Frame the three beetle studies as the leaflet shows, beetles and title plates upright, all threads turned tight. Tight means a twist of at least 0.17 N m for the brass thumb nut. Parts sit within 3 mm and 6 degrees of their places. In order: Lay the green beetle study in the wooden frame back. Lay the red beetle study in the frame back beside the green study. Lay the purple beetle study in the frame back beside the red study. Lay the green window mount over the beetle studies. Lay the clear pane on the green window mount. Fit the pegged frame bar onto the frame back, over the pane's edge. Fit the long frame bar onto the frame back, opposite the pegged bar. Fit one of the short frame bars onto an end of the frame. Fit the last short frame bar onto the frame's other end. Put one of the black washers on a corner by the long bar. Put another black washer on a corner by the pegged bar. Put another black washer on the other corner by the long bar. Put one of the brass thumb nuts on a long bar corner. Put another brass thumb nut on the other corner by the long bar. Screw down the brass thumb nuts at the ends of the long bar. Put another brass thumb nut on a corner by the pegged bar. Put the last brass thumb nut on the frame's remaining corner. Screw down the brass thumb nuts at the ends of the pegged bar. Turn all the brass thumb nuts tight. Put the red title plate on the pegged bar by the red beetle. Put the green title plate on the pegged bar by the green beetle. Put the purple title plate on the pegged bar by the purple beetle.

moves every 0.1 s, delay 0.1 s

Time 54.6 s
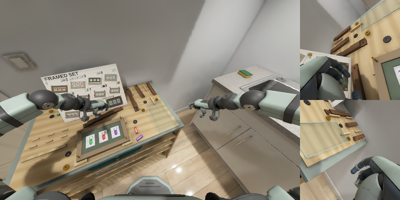C547 R566618334500600500442500582039t512504596i513574597m506536562r492534555e610537259 L431618333500600500443500418018t514482591i514439592m505464562r491466555e379556258 E500547

R478509494503502502500t501505494i500495494 L527505511499493501500t499505500i499495500
R467516491505504502500t500505495 L542509519499489501500t498507500i499493500
R459520490506505503500t500504497i500496497 L552511524499486501500
R453523488506506503500t500503499i500499500 L559512526499484500500e551486556
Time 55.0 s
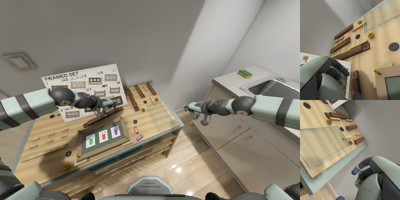C547 R555623332498600505446494584032t513509591i513569592m506536562r492534555e609538262 L444621339499600498453498412026t512487591i513434592m505464562r491466555e386551268 E500547

R450523488507506504500t500505499i500497500m500500498r500500498 L560512526499484500500t501501500e559492554
R452522488507505504500t500499500i500499499m499500501r500500501 L560513526499484501500e566497549
R457519488506505504500t500500499i500499499r500500501 L560512526499484501500e572502543
R467514490505504503500t500499500 L561511525499484501500e576508536
